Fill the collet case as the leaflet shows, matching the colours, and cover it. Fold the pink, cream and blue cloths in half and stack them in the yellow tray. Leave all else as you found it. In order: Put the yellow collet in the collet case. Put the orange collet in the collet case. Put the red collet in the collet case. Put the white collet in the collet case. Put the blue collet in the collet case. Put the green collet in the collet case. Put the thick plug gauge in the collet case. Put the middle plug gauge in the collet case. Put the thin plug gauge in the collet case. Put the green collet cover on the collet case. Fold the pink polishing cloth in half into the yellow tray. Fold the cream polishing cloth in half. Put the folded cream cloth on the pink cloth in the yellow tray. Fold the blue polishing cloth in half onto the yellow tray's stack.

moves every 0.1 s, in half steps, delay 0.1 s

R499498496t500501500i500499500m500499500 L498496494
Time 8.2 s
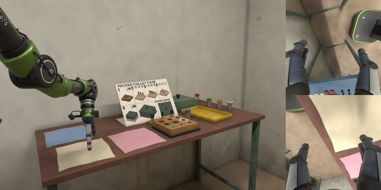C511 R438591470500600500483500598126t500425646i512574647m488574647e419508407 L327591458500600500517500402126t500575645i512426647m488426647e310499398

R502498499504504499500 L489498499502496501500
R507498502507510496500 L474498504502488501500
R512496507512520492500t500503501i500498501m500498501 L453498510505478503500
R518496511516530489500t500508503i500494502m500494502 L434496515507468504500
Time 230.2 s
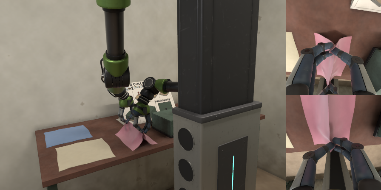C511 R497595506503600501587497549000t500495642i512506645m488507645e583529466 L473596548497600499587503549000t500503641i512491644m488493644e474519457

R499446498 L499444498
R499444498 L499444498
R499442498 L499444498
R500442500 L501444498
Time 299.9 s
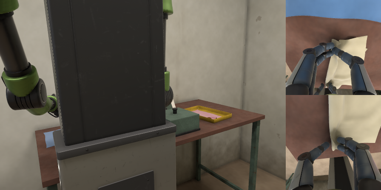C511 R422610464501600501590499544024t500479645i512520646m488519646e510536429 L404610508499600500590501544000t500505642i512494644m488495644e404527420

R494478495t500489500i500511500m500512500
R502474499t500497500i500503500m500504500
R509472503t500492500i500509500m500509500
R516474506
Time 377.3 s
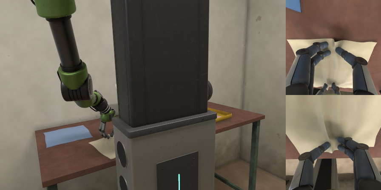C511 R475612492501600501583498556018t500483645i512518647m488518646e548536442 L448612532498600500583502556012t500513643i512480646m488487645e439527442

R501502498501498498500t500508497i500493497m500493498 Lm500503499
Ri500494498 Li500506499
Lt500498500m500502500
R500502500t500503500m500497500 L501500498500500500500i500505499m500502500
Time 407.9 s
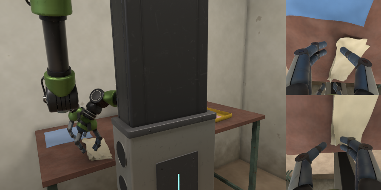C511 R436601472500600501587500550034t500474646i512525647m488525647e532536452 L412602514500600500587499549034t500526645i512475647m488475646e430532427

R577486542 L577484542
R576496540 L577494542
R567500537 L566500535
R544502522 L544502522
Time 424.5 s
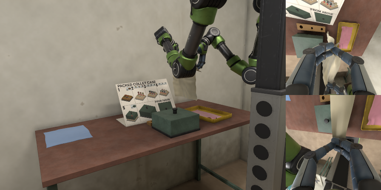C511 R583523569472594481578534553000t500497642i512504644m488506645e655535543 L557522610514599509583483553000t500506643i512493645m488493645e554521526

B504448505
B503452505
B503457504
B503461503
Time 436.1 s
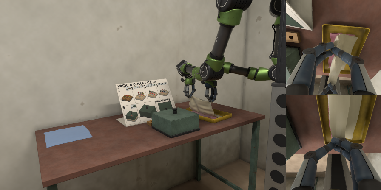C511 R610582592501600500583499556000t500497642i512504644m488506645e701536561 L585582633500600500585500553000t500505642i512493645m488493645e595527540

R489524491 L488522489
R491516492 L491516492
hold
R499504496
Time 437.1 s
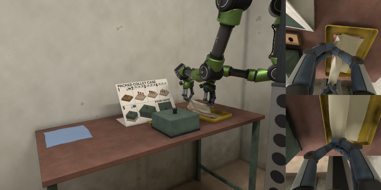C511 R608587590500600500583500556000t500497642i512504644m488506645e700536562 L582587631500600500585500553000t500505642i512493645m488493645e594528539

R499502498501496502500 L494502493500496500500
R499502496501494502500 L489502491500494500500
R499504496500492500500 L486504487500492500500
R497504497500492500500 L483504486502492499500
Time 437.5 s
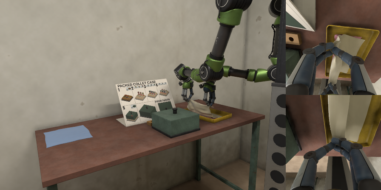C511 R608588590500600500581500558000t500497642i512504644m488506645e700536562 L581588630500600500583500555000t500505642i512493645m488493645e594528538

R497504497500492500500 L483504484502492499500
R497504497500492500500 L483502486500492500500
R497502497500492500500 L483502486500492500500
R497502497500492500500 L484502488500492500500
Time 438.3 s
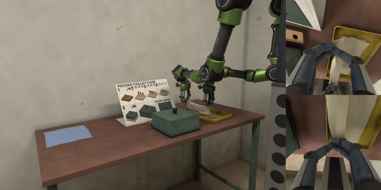C511 R606589589500600500576500565000t500497642i512504644m488506645e698536563 L576589626500600500579500562000t500505642i512493645m488493645e593529535

hold
hold
hold
L501498498
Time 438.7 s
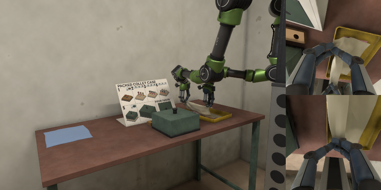C511 R606589589500600500575500566000t500497642i512504644m488506645e697536563 L575589626500600500578500563000t500505642i512493645m488493645e593529534

hold
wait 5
L499498496
R499498498 L496498495501498502500
R498500499502498499500 L493500492
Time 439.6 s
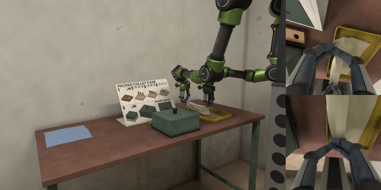C511 R606589589500600500575500566000t500497642i512504644m488506645e697536563 L575589626500600500578500563000t500505642i512493645m488493645e593529534

R498500499502496499500 L491500490501496502500
R498500499500494500500 L488500489500496500500
R496498501 L488500489500496500500
R496500501500496500500 L489500491500496500500
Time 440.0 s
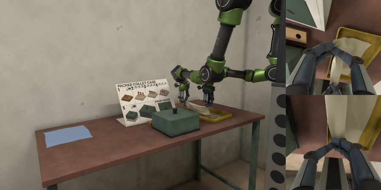C511 R606589589500600500574500568000t500497642i512504644m488506645e697536564 L573589624500600500576500565000t500505642i512493645m488493645e593530533

R496500501500496500500 L489498491500496500500
R498500499500496500500 L491498492500496500500
L494498493
R499500498500498500500 L496500495
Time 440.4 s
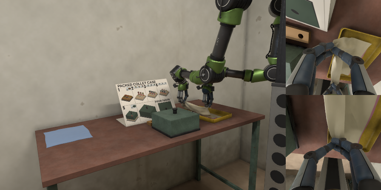C511 R605589590500600500572500569000t500497642i512504644m488506645e695536564 L571589623500600500575500566000t500505642i512493645m488493645e593530532

hold
hold
R502498499 L501498498
hold
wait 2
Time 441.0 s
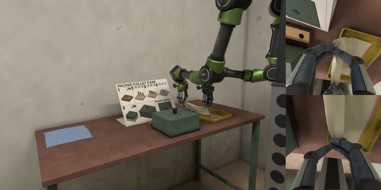C511 R605589590500600500572500570000t500497642i512504644m488506645e695536564 L570589623500600500575500566000t500505642i512493645m488493645e593530532

hold
hold
R502500499
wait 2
R504502499500502500500 L507498502
R506506498500504500500 L515498508
R510512497500508500500 L525498515498504501500
R514518498501510502500 L535496521500508500500
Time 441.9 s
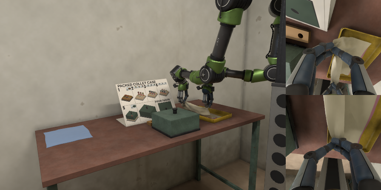C511 R605590590500600500573500569000t500497642i512504644m488506645e695536564 L572589623500600500575500566000t500505642i512493645m488493645e593530532

R518520499501512502500 L543498525500512500500
R523520501501512502500 L550502527500512500500
R528520504500512500500 L554508528500514500500
R531522507500514500500 L554516528500514500500
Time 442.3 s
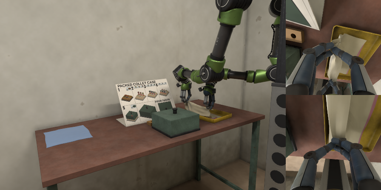C511 R608593590500600500577500564000t500497642i512504644m488506645e698536563 L578590628500600500579500562000t500505642i512493645m488493645e594529535

R534524509500514500500 L554524528500516500500
R534524511502516499500 L552528528500516500500
R535524513502514499500 L554532526502514499500
R535524513500514500500 L551534525502512499500
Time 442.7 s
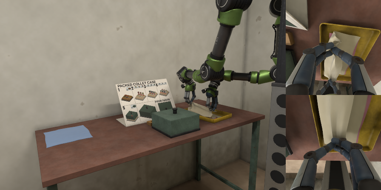C511 R613597592500600500582500557000t500497642i512504644m488506645e703536560 L587594632499600499584501555000t500505642i512493645m488493645e595528540

R535524513500512500500 L549534525502512499500
R533522513500510500500 L545534524500510500500
R531520514500508500500 L540532524500510500500
R527516513500508500500 L535528521
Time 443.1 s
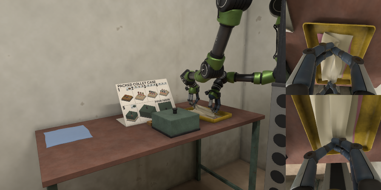C511 R619601594500600500585500552000t500497642i512504644m488506645e706536558 L595599637500600500587501549000t500505642i512493645m488493645e597525545

R522514510 L530522518502506499500
R517510508502504499500 L524518512
R511506503
L509504502
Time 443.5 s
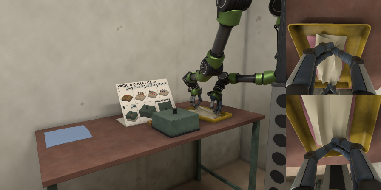C511 R622603597500600500587500549000t500497642i512504644m488506645e708535556 L599603640500600500588500547000t500505642i512493645m488493645e598523550

hold
hold
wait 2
R499504498498502501500 L500504500500502500500
R499508496 L502510499
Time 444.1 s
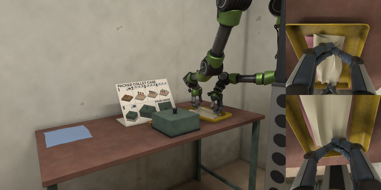C511 R622604597500600501587500549000t500497642i512504644m488506645e708535556 L600604640500600500589500546000t500505642i512493645m488493645e598522550

R497512497 L502514501
R499514496 L504516501
R499516496 L504514501
R499518496 L502514501
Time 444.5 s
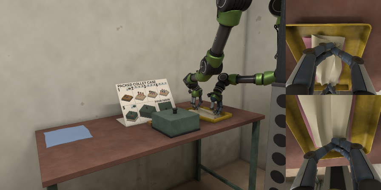C511 R622606597500600500588500548000t500497642i512504644m488506645e708535556 L601606641500600500589500546000t500505642i512493645m488493645e598521552

R496516495 L502512499
R496516495 L501512498
R499512496 L501510498
R499508498m500489495
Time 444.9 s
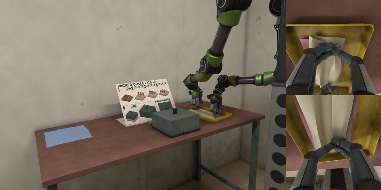C511 R622608596500600500588500548000t500497642i512503644m488506645e707536557 L601609641500600500589500546000t500505642i512493645m488493645e598521553

L499504498
R501502498
R501502498
hold
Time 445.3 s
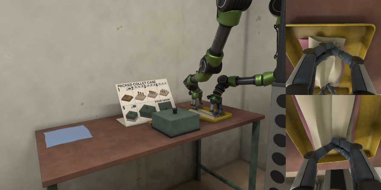C511 R622609596500600500588500548000t500497642i512503644m488506645e707536557 L601609641500600500589500546000t500505642i512493645m488493645e598520554

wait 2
Rt500508496i500494497m500491496 L502498499t500491496i500508497m500508497
R502500499t500501500i500499500m500496499 L502498501498500501500t500498499i500503499m500503499
R504500501499500502500t500493503i500506502m500503501 L502498501497500503500t500506502i500496501m500496501
R506500500497500505500t500490503i500509502m500506501 L503500503t500508503i500494502m500494502
R507500502t500487503i500511502m500508501 L504500501t500510503i500492502m500492502
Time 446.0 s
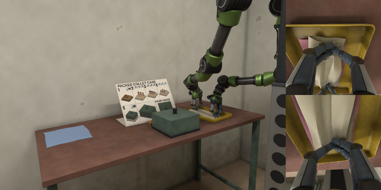C511 R622609596499600500588501548000t500496643i512505645m488507646e707536557 L601609641499600499589501546000t500507643i512493645m488492645e598520555

Rt500489503i500510502 L504500501499500502500t500509502i500495501m500495501
R504500501t500494501i500507501m500505500 L504498501t500508501i500496500m500497500
R504500501t500499500i500502500m500502500 Lt500506501
R504502501t500499499i500501500m500503500 L502500501t500505501i500498500m500498500
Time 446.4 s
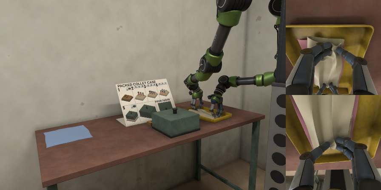C511 R622609597498600498588503548015t500483646i512516647m488514647e707535556 L601609642498600498589503546014t500517646i512486647m488486647e598519556

R504502501 L502500501i500498500
R504502501t500497500i500502500m500504500 L504498501t500504500i500498500m500497500
R507502502t500498500m500504500 L504498501i500498500
Rt500497500i500505500m500506500 L502500501t500503500i500497500m500497500
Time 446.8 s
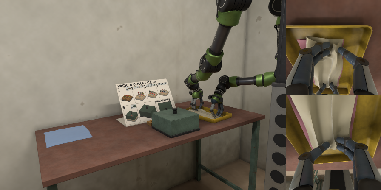C511 R623610597497600498588503548017t500482645i512516647m488516646e707535556 L602609642498600498589503546020t500521646i512484647m488484646e599518556

R506502500i500505500m500506501 L502500501t500500499i500498500
Ri500505500m500506501 Lt500498499
R504502499i500504501 L502498499t500497500
Ri500504501 Lt500499500i500501500m500501500
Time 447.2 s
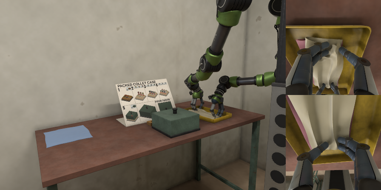C511 R624610598497600498588503548023t500479645i512519646m488519646e708535556 L602610643498600498589503546024t500523645i512481647m488481647e599518557

Lt500495499i500505499m500504499
Lt500491497i500508498m500508498
Lt500493497i500506498m500506498
Ri500503501m500503501 Lt500497499i500503499m500503499
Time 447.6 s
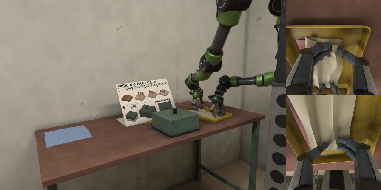C511 R624610598497600498588503548024t500479645i512520646m488520646e708535556 L602610643498600498589503546013t500516644i512486646m488486645e599518557

R502498499m500503502 L501496498t500502501i500500501m500500501
R502494499 L501492498i500499501m500499501
R501486498 L501484498t500503501m500499501
R501478498501500498500i500502501 L499476498501500498500t500502501
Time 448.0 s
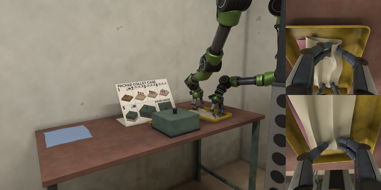C511 R624609598498600498588503548026t500479645i512522647m488521647e708535556 L602609643498600498589503546012t500516644i512487646m488486646e599518557

R499468498503500495500i500499500m500501500 L499468498503500497500
R499462498i500498500m500498499 L499460498503500495500
R499462496 L499462496t500503501i500494501m500495501
R499500498500500500500m500498499 L499500498500500500500
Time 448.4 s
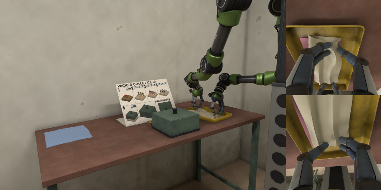C511 R624605598500600499588501548026t500479645i512521647m488522647e708535555 L602604643500600499589501546014t500518645i512487646m488486646e599520554

hold
Ri500499500 L501516498m500498500
hold
hold
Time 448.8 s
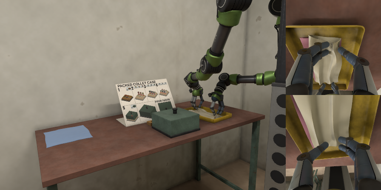C511 R624606598499600499588501548025t500479645i512520647m488521647e708535556 L602605643499600499589501546022t500520646i512481647m488481647e599520554

R504500501501496502500 L502500493501496502500
R509500502501492502500 L503502489501492502500
R512504507501490502500 L503506489501492502500
R513510509500490500500 L502510491501492502500
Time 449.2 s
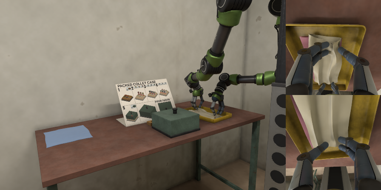C511 R625606598499600499586502550024t500479645i512520647m488521647e708535555 L603605642499600499588502548022t500520646i512481647m488481647e599521553

R510514507500492500500 L500514492500494500500
R507516504500494500500 L500516494500494500500
R504514501 L500514494
R502510499 L501510496
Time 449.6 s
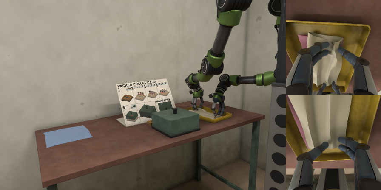C511 R626608600499600499584502554024t500479645i512520647m488521647e707535555 L603608641498600499586502551022t500520646i512481647m488481647e599521552

R499506498
hold
hold
hold
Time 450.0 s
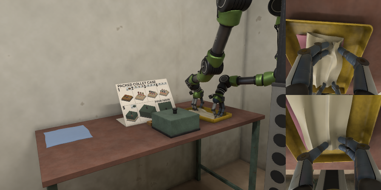C511 R626609600499600499584502554024t500479645i512520647m488521647e707535556 L603609641498600499586502551022t500520646i512481647m488481647e599521552

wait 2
R501500498 L499500498
hold
R501502498
Ri500501500
R499504498 L499500498
hold
Rt500497500i500504499m500503500 L499500496t500503500i500497500m500497500
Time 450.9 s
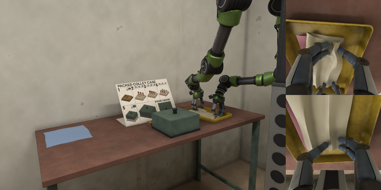C511 R626610600499600499584502554024t500479645i512520647m488521647e707535556 L603609641498600499586502551022t500520646i512481647m488481647e599521553

R499502496i500504500 L496500495
R496502495t500495500i500507500m500507500 L496500493t500505500i500494500m500494500
R494500493i500507500 L494500493m500496500
R494500493t500494500i500510500m500509500 L494500493t500505500i500494500m500494500
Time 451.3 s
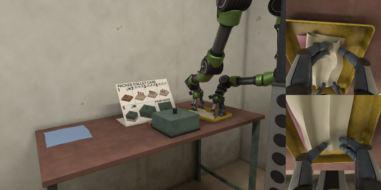C511 R626610599499600499584502554031t500475645i512523646m488523646e707535556 L602609640498600499586502551030t500524646i512477647m488477647e599521552

R494502493t500494500i500509500m500509500 L492500494
R494502493t500492500i500510500m500510500 L494500493t500506500i500494500m500494500
R494502493t500493500i500508501m500509501 L494500493t500504500
R494500493t500490500i500510501m500510501 L494500493t500506500i500493500m500494500
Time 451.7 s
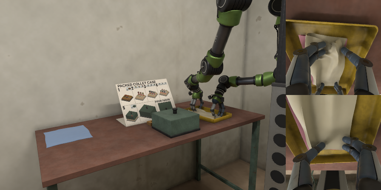C511 R625610599499600499584501554044t500470645i512532645m488531646e707536556 L601610640498600499586502551041t500530646i512472647m488472647e599522552

R492500494t500490500m500509501 L492500494i500493500m500496500
R492502494t500492501i500509501m500511501 L492500494t500506500i500491500m500494500
R494502493t500498500 L492500494i500492500m500496500
R494502493t500497500i500509500m500510500 L492500494t500506500i500490500m500494500
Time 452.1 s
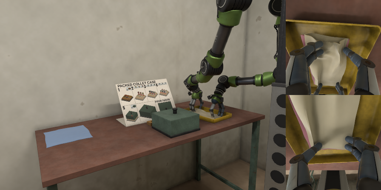C511 R624610598499600499584501554059t500462645i512539646m488538646e706536557 L600610639498600499586502551053t500535646i512465647m488466647e598522551

R494500493t500495500m500509500 L492500494t500505500
R494502493500500500500t500491501i500510500m500511500 L492500494t500508499i500491499m500494500
R492500494t500490501 L493500492i500493499
R492500494t500489500i500507500 L493500492t500507500i500491499m500494500
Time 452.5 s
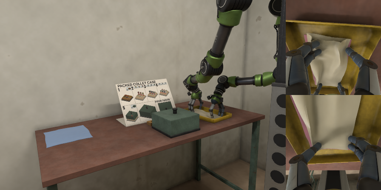C511 R623610597499600499584501554072t500458646i512547646m488548647e706536557 L598610639498600499586502551067t500542645i512456646m488461647e598522550

R492500494i500501500m500497500 L493500492t500503500m500495500
R494500493t500491499i500499500m500497500 L493500492t500504501i500493500m500492500
R494500493i500497500 L493500492t500502500m500492500
R494502493t500493499i500499500m500502500 L492500494t500504500i500494500m500490499
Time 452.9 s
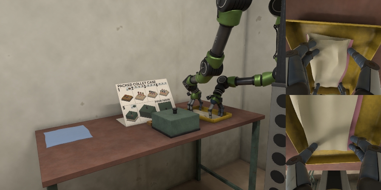C511 R622610597499600499584501554083t500448645i512550646m488547646e706536558 L597610637498600499586502551079t500548646i512449646m488454647e598523549

R494502493t500499500m500502500 L492500494t500503500m500492500
R492504494i500503500m500505500 L492500494t500505500i500494500m500490499
R492504494t500502501 L492500494t500504500
Ri500503500m500503500 L494498493i500498501
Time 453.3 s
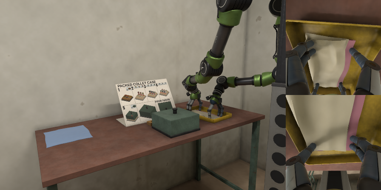C511 R620611596499600499584501554087t500446645i512551646m488551646e705536558 L596610637498600499586502551091t500552646i512443646m488445646e597523549

Ri500502500m500502500 Li500500501
Li500502501m500500501
L499500498i500503501m500504501
Li500503500m500505501
Li500504500
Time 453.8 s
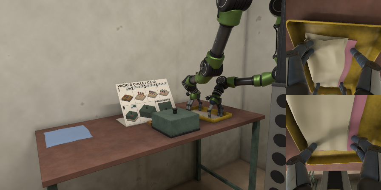C511 R620611595499600499584501554088t500448646i512553646m488553646e705536558 L595610636498600499586502551094t500554645i512443647m488443646e597523548

Rt500498500i500500501
Rm500500501 Li500503500
Li500503500m500501500
Rt500498500 Li500503500
Ri500499500 Li500503500
Rt500498500m500499500 Li500502500
R499500498 L500496500t500499500m500501500
R499496498 L499490498
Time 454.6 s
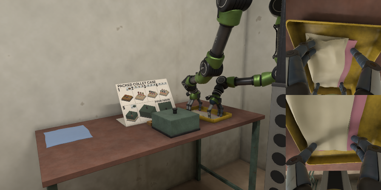C511 R620610595499600499584501554088t500447646i512553647m488553647e705536558 L595610636498600499586502551090t500554645i512447646m488447647e597523548

R499488498t500498500 L499482498i500502500
R501478498t500501500i500497500m500497500 L499474498t500498500i500503500m500503500
R501464498t500504500 L501464498t500495500i500504500
R501452498t500501500i500498500m500499500 L501454496t500497500
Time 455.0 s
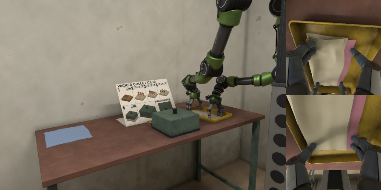C511 R620609596499600499584501554089t500446646i512552647m488552647e705536558 L595608637498600499586502551088t500553645i512449646m488448647e597524547

R501440498t500504500i500496500m500496500 L501440498t500495500i500505500m500505500
R499430498t500507500i500492500m500492500 L501430498t500495500i500506500m500508500
R499420498t500511500i500490500m500489500 L501420498t500495500m500510500
R499412498t500503500i500497500m500498500 L501414498t500492500i500508500
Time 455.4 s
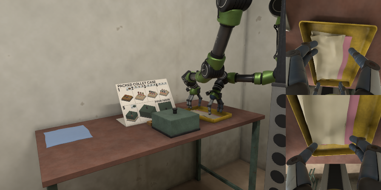C511 R620600595499600499584501554079t500451646i512547647m488547647e707536557 L595600636498600500586502551077t500548645i512454646m488453647e598526545

R501408498t500501500i500498500m500499500 L499408498t500492500i500507500m500506500
R501408498t500507500i500492500m500492500 L499408498t500495500i500504500m500503500
R501414498t500512500i500488500m500488500 L499414498i500502500m500502500
R499424498t500512500i500488500m500488500 L501422498t500491500i500509500m500510500
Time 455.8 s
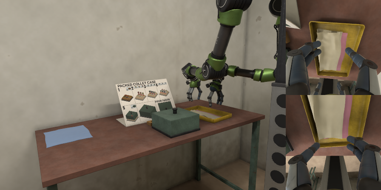C511 R620586595499600499584501554068t500457646i512541647m488542647e707536557 L595585636498600500586502551061t500540645i512461646m488461647e598526543

R499438498t500512500i500488500m500488500 L501436498t500488500i500512500m500512500
R499454498t500505499i500496499m500496499 L501452498t500488500i500512500m500512500
R501472498i500497500m500497500 L499470498t500496499i500503499m500503499
Rt500504499i500497499m500497499 Lt500498500i500502500m500502500
